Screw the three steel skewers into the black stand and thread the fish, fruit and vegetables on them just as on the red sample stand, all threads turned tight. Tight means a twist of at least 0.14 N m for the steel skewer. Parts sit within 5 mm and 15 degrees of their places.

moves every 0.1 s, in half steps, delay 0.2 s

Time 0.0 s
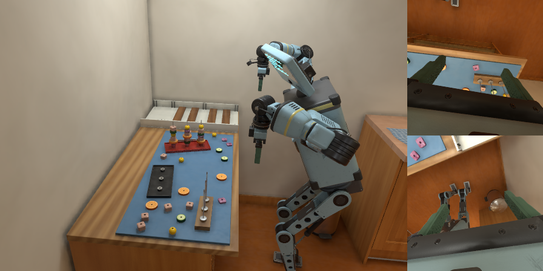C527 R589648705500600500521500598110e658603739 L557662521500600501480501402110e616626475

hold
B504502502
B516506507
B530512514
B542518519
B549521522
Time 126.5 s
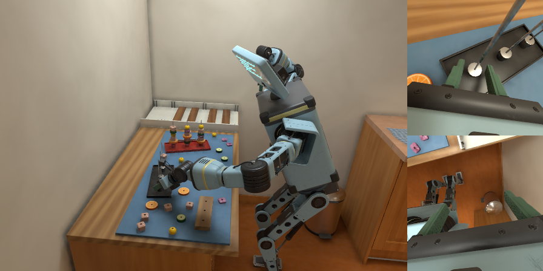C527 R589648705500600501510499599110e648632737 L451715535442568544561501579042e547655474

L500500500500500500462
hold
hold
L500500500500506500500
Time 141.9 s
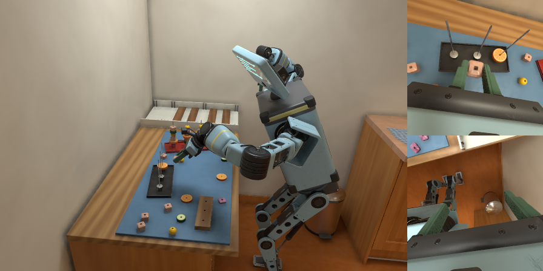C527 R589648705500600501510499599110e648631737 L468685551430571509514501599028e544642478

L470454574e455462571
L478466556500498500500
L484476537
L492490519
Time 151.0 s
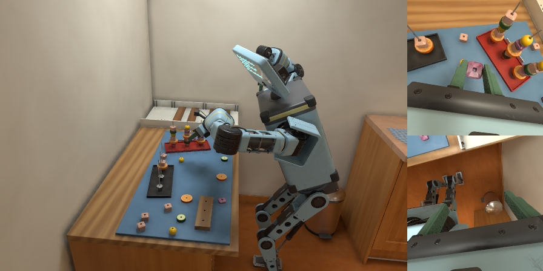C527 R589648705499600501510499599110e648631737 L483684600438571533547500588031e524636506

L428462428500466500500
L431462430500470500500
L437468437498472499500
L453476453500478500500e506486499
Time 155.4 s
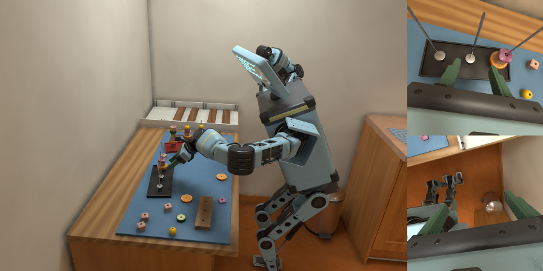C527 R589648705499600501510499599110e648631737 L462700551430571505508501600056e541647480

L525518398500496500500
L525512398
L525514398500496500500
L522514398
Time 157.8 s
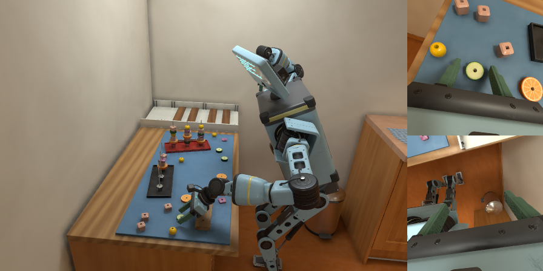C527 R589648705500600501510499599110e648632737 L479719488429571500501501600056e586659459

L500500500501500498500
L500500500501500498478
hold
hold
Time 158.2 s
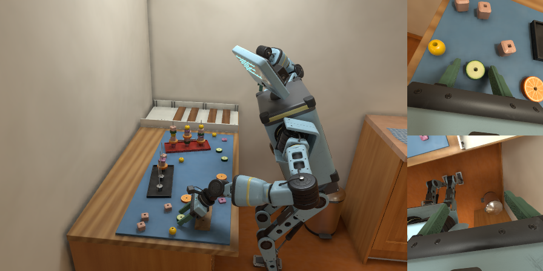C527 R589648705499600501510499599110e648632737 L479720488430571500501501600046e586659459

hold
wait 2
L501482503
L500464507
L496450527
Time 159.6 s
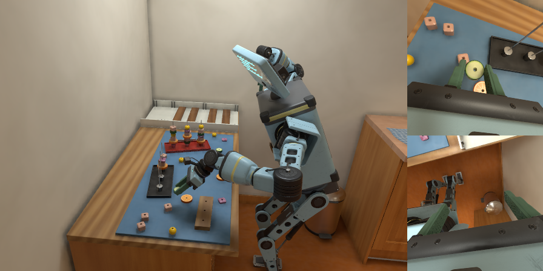C527 R589648705500600501511499599110e648632737 L472699515429571500500501600036e566652464

L482460590e425464548
L482460590e426462554
L482458590e430460559
L482458590500498500500
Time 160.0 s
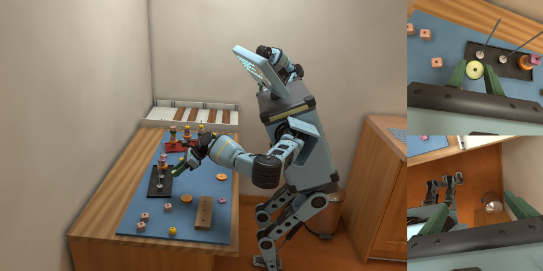C527 R589648705500600501511499599110e648631737 L468690535429571499499501600036e549644474

L482456590
L482458590
L480460588e450464572
L482462582e457466572
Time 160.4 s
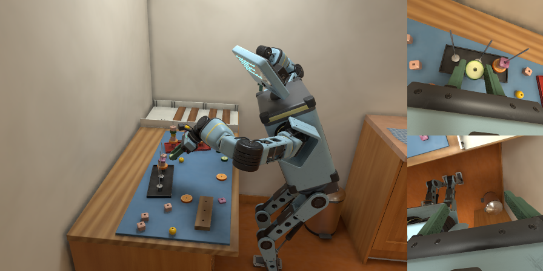C527 R589648705500600501510499599110e648632737 L464682552429571498498501600036e538638484

L485464575500498500500e464470570
L488474555
L492482536
L496492517
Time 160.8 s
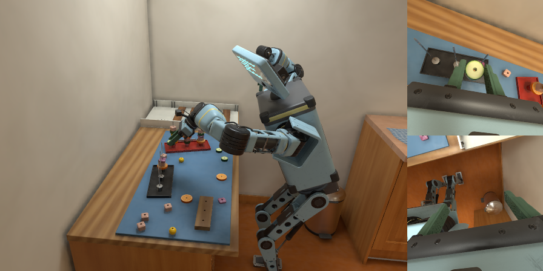C527 R589648705500600501511499599110e648631737 L460673572429571497497501600036e527630503

hold
hold
hold
L483504500
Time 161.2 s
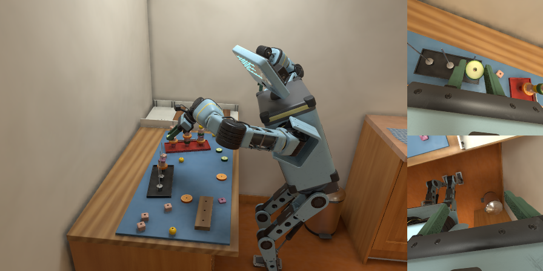C527 R589648705500600501510499599110e648632737 L459671575429571497497501600036e526630505

L467506499
L457508499
L454510500
L468518500
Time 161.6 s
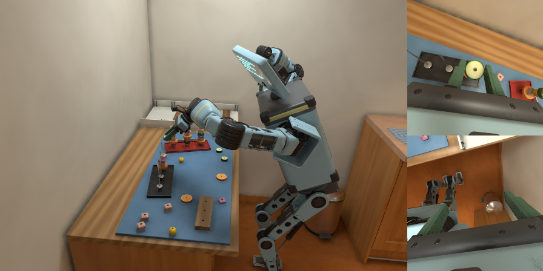C527 R589648705499600501510499599110e648632737 L453672575429571497497501600036e525631507

L486522500
L497522501
L500520500
L500524500e499506497
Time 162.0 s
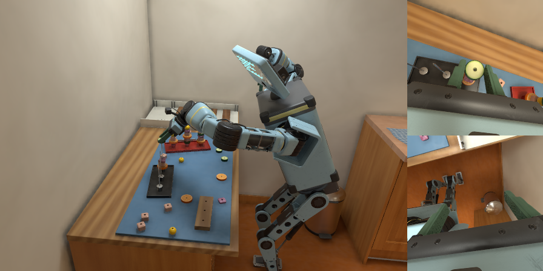C527 R589648705499600501510499599110e648632737 L449677575429571497497501600036e523634508

L500534500e498508499
L500552500e494518501
L500568500
L500568500
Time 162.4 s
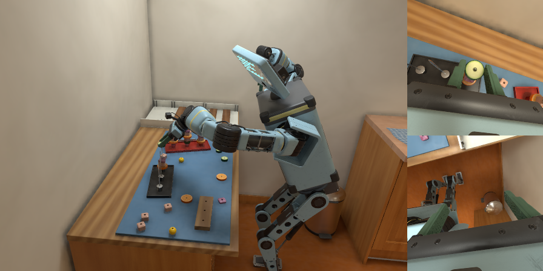C527 R589648705500600501510499599110e648632737 L449685575429571497497501600036e523637508

L500562500
L500546500
L500530500
L500514500
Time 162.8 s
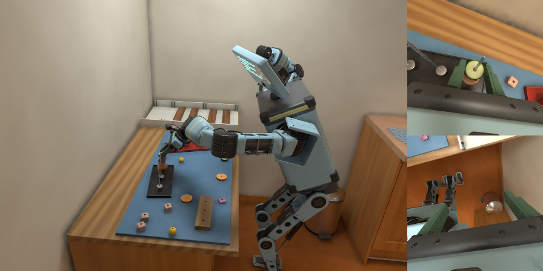C527 R589648705499600501511499599110e648632737 L449697575429571497497501600036e521642508

L500504500501500498512
hold
L500500500
hold
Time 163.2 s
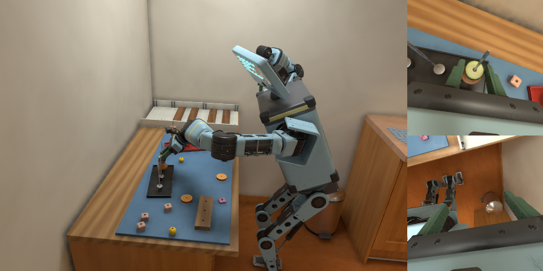C527 R589648705499600501511499599110e648632737 L449699575430571497497501600047e521645508

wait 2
L514490500
L529480496
L535478481500496500500e514482476
L535486461501494498500e520482468
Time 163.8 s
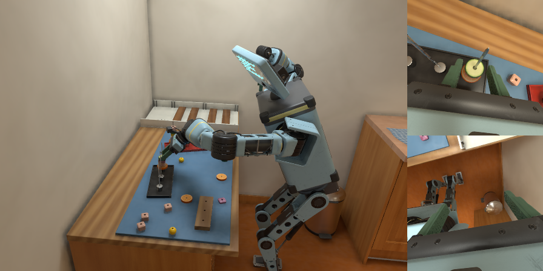C527 R589648705500600501510499599110e648632737 L451698575430571497497501600048e521644508

L526500435501490496500
L514512413501488496500
L511522400499486494500
L509520399499486494500e541508441
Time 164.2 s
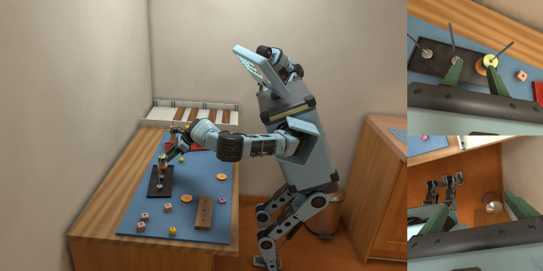C527 R589648705499600501510499599110e648631737 L458697561431572493490500600048e528642496

L509520399502486494500
L509520399502484494500
L509522396502484494500
L507522398502486494500e546512454
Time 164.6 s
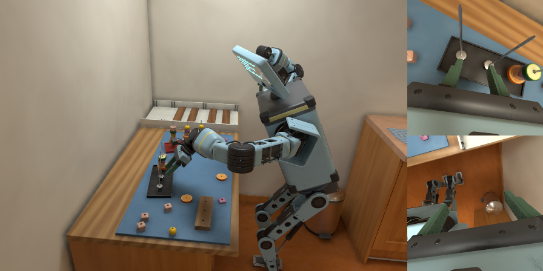C527 R589648705499600501510499599110e648632737 L460701542435575487481500598048e535644487

L509520399501486496500e547508460
L509518399501486496500
L507518405501486496500
L508520415502486494500
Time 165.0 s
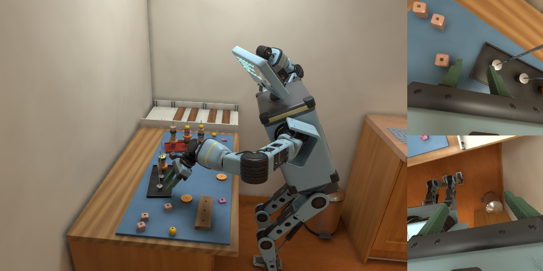C527 R589648705499600501511499599110e648632737 L462706517440578480469500595048e549648474

L505512437501490496500
L504508459501494498500
L502504480
L500502493
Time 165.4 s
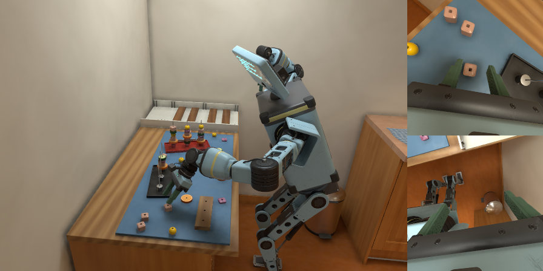C527 R589648705499600501510499599110e648632737 L464709502445580477462500593048e555651469

hold
hold
L501510503
L501524506498502499500
L499536504e492502504
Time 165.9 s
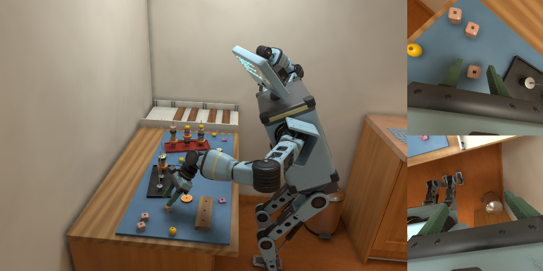C527 R589648705499600501510499599110e648632737 L464709501445580477462500592048e555651469

L499540504500502500500e492504504
L501534503e496506502
L500526500
L498512499
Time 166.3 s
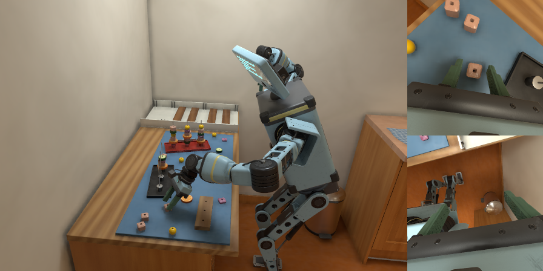C527 R589648705500600501511499599110e648632737 L464717502445580477463501593048e554653470

hold
hold
L502500501500500500477
hold
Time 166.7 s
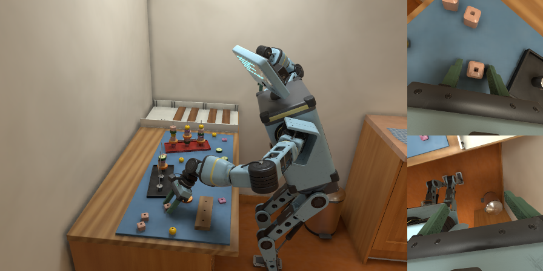C527 R589648705500600501510499599110e648632737 L464720502444580477463501593048e553653470

L500500500
hold
hold
hold
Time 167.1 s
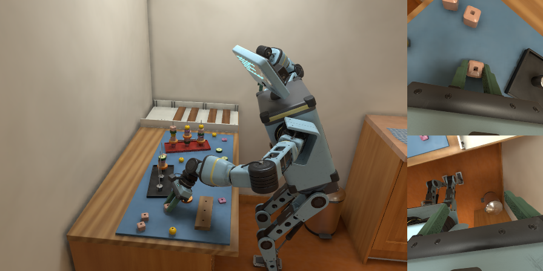C527 R589648705499600501510499599110e648632737 L464720502444580477463501593028e553653470

L499480502
L499460509500502500500
L497444532500504500500
L497440557500508500500
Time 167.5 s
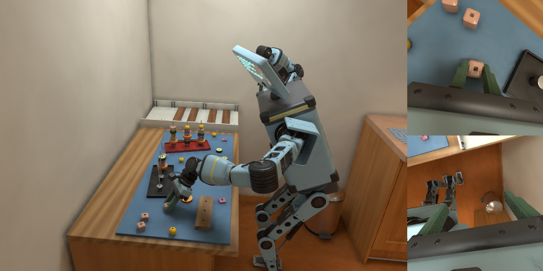C527 R589648705500600501510499599110e648632737 L464717503444580477463501593028e553653470

L494440579500512500500e466472525
L493446590500512500500e457466534
L493446595500512500500
L493446595500514500500
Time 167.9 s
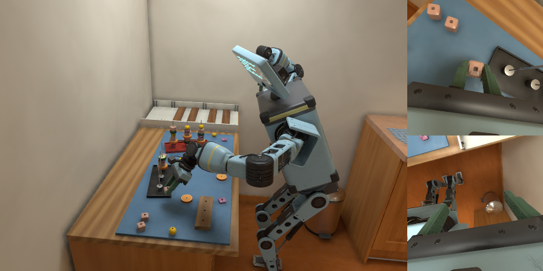C527 R589648705500600501511499599110e648632737 L462704516443580481470501595028e550648473

L494448593500514500500
L493448595500512500500
L493448595500512500500e459466552
L493446595500514500500e461464556
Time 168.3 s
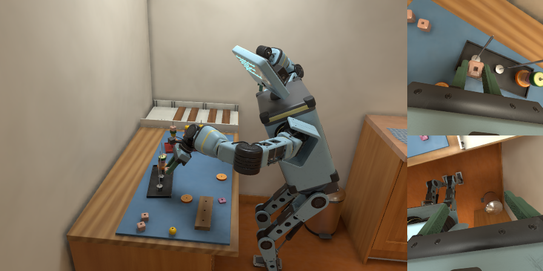C527 R589648705500600501511499599110e648632737 L461692537441580487479501598028e540642481

L491446594500514500500e463466560
L491450594500512500500e466466564
L493452588500512500500
L495452581500512500500
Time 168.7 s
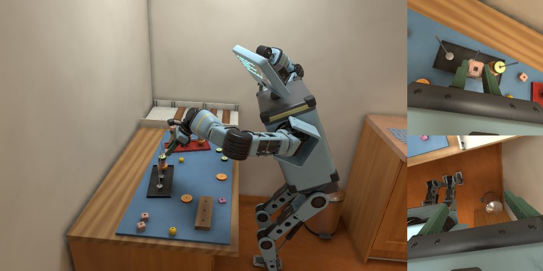C527 R589648705500600501510499599110e647632737 L458680561440580493490501599028e530633497

L497466561500508500500
L497476539500506500500
L497488518
L498496506
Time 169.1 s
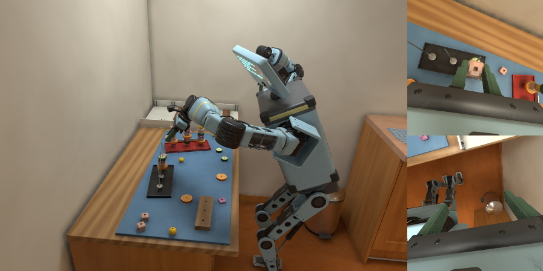C527 R589648705500600501511499599110e648632737 L457672574440580497496501600028e526629507

hold
hold
L484504499
L467510499
L462516498
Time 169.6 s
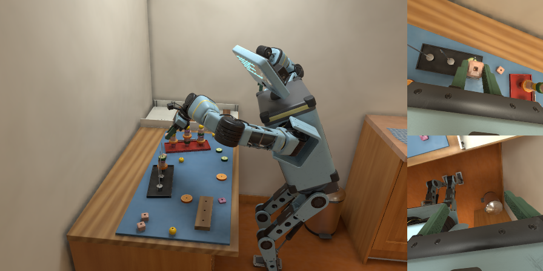C527 R589648705499600501510499599110e648632737 L457671575440580497497501600028e525629508

L467520499
L481522499
L493522500
L500522500
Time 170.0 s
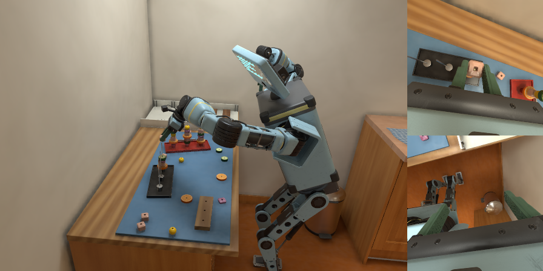C527 R589648705499600501510499599110e648632737 L450674575440580497497501600028e523631510

L500524500e501506496
L500536500e501506496
L500550500
L500562500
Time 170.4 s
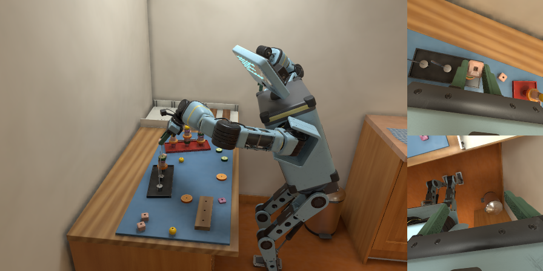C527 R589648705499600501511499599110e648632737 L449679575440580497497501600028e523633511

L500564500
L500550500
L500532500
L500514500
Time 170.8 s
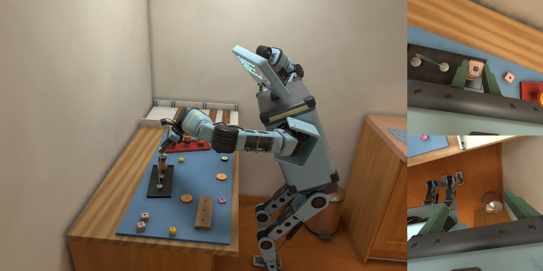C527 R589648705500600501511499599110e648632737 L449693575440580497497501600028e521640510

L502506501502500501511
hold
hold
L500498500
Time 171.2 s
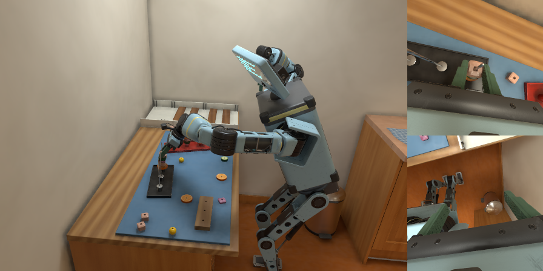C527 R589648705499600501511499599110e648632737 L449696575440580498497501600037e521641510

hold
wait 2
L517490500
L536480501500502500508
L562486502500506500500
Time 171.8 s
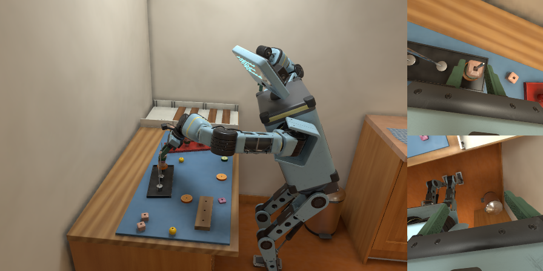C527 R589648705500600501511499599110e648632737 L450696575440580498497501600039e521640509

L584504505500510500500e516490470
L591520517499516502500e515494479
L589528533499522502500
L586530555500528500500
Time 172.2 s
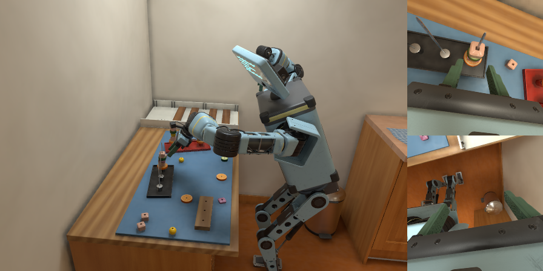C527 R589648705499600501510499599110e648632737 L464694576439579501503500600047e525638504

L581520573501534503500
L574514586501536503500e482500536
L571508591501536503500e480494547
L566504594502538504500e480498554
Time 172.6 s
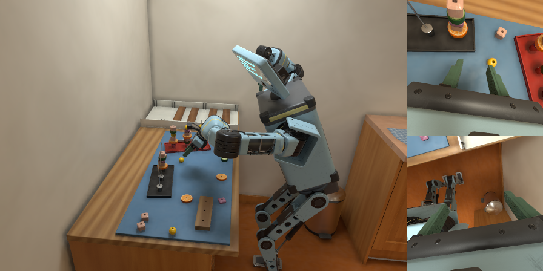C527 R589648705500600501510499599110e648632737 L482700590439578515525501597047e522640507

L565504596503538502500e479504561
L564502598502538501500e480504567
L561500598502538504500e482504568
L560498600503536502500e485502570
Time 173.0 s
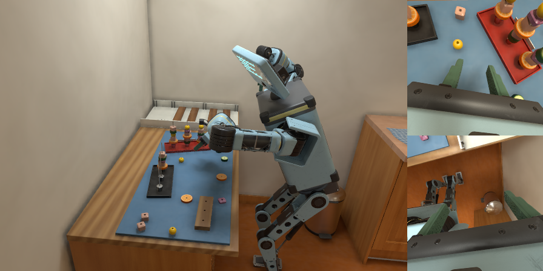C527 R589648705500600501511499599110e647632737 L495701608443576530548501588047e519640517

L561502598503536502500e489502572
L559496602505538503500
L558504599503538502500
L553504603503538502500e498510574
